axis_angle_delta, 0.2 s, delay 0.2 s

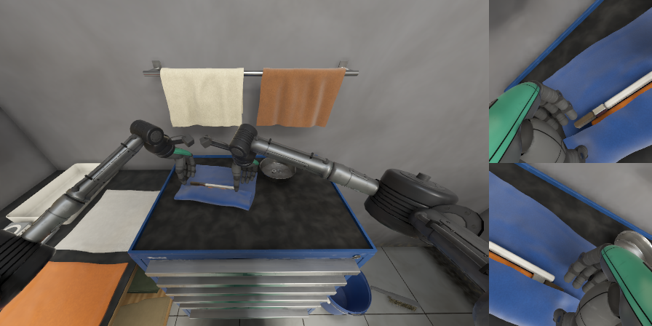R 507 21 173, -18 12 -98, 96 -18 -20, 36, tips 15 21 124, 21 73 125, 4 72 125, -12 73 122, -27 75 109. L 538 206 173, -22 -5 -98, -96 19 20, 36, tips 15 -21 124, 21 -73 126, 4 -73 125, -12 -73 121, -27 -74 109. Base. Head 0 36. Camera 101 0 578, 79 0 -61, 0 -100 0

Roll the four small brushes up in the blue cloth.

right position: -0.5 1.3 0.7; rotation: 0.33 -0.67 0.67 7.4; thumb: 0.0 0.0 0.0; index: -0.1 0.0 0.1; middle: 0.0 0.0 0.0; ring: 0.0 0.0 0.0; little: 0.0 0.0 0.0
left position: -0.7 -1.0 0.8; rotation: -0.60 -0.63 -0.49 5.0; gripper: 3.6; thumb: 0.0 0.0 0.0; index: 0.0 -0.1 0.0; middle: 0.0 0.0 0.0; ring: 0.0 0.0 0.0; little: 0.0 0.0 0.0
base: 0.0 0.0 0.0
head: -0.1 0.0
